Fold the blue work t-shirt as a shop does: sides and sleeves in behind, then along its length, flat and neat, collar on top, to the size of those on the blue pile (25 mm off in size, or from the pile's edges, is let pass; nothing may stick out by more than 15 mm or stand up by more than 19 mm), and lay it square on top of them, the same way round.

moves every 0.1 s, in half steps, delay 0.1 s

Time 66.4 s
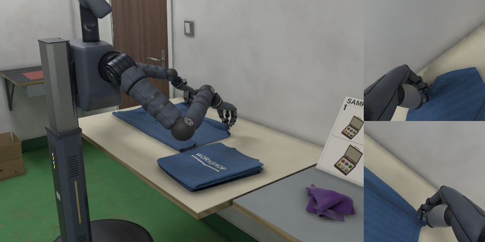C519 R551659702514599509580483557000t515541625i522552626m503551625r488547622l472549609e500631608 L509670819503600502419504442000t514462625i521448626m504450626r487453621l472452609e409605799

hold
L496512501i499513495
L496500501t503477491
L496486501
L494470500501498498500
L492458494m500508496
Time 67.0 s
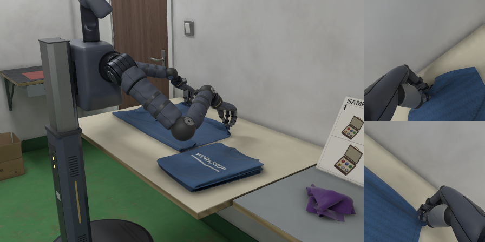C519 R551660702513599509580484557000t515541625i522552626m503551625r488547622l472549609e500631608 L508667819503600502419504441000t515462625i522448626m504450626r487453621l472452609e407604801

L487452491503500495500
L484450488503500495500
L479454485503500495500m502507497
L474454482503500495500e465480516
L472456481505500495500e465476516
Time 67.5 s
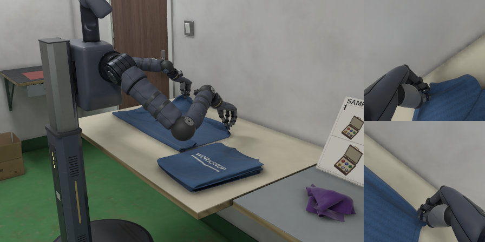C519 R551659702514599509580484557000t515541625i522552626m503551625r488547622l472549609e500631608 L503654816508600505420510441000t515462625i522448626m504451626r487453621l472452609e399599805

L469460477e466482513
L466466476503500497500
L469470477503500495500
L472476481
L477482484501500498500
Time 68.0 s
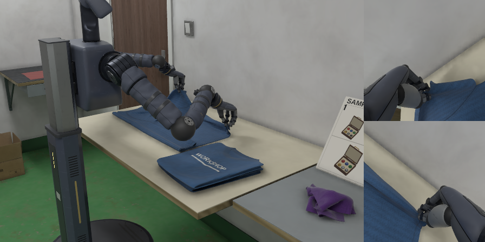C519 R551659702514599509580484557000t515541625i522552626m503551625r488547622l472549609e500631608 L495645810512599508420515442000t515462625i522448626m504451626r487453621l472452609e390596808

L487490489
hold
hold
hold
hold
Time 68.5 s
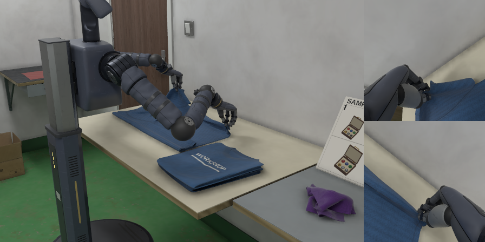C519 R551659702514599509580484557000t515541625i522552626m503551625r488547622l472549609e500631608 L493643808513599509420516442000t515462625i522448626m504451626r487453621l472452609e388596808

hold
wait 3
R493492496501500498500 L487488491502502499500
R485484492503500497500 L476478482503502497500
R482484488503500497500 L466476476
R482488486503500495500 L461482471501502498500
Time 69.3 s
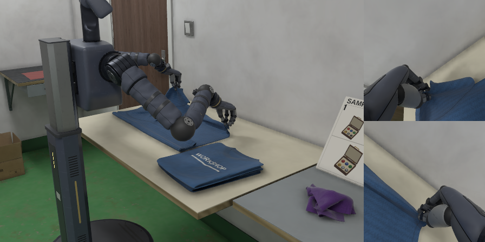C519 R549657701515598511580481557000t515541625i522552626m503551625r488547622l472549609e499631605 L490640806514598510420518443000t515462625i522448626m504451626r487453621l472452609e384595809

R482494486505500495500 L459488470501500498500
R479496485505500495500 L454490467501500498500e464488504
R477496484505500495500 L448494462501500498500
R476498482505500495500 L446496461503500497500
R474502482504500493500 L444502461503500497500
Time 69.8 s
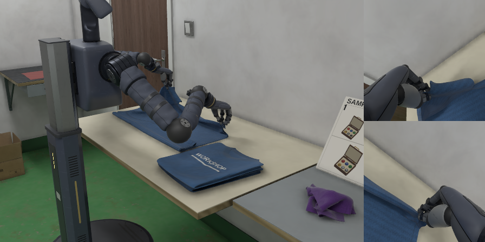C519 R544656697520597515579475556000t515541625i522552626m503551625r488547622l472549609e494630597 L477637797517598512420521443000t515462625i522448626m504451626r487453621l472452609e373593809

R474504482504500493500 L444508461501500498500
R476506482504500493500 L446516461501500498500
R477508484505500495500 L446520461501500498500
R477510484505500495500 L451524464501500498500
R479512485504500493500e479492475 L454528469503500497500t502477491
